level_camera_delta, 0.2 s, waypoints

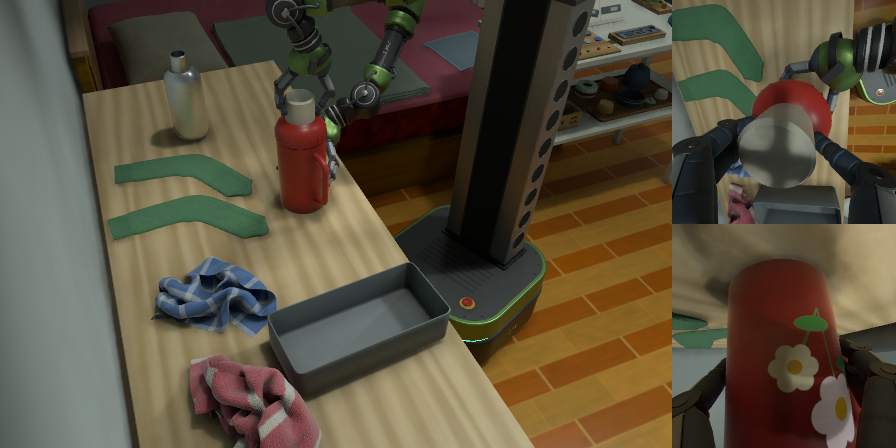R -74 877 1154, -39 50 -78, 89 0 -45, 106, tips 0 -61 146, 12 62 147, -12 61 147. L -74 698 1148, -19 98 -4, 97 20 16, 58, tips 0 37 145, 12 -38 147, -12 -38 146. Base. Camera 959, 0 67 74, 100 0 0

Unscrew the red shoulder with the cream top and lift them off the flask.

R499500499500500500485t500544498i500463500m500466500 L500500500501431500485t500460485i500534490m500532491 B500500500
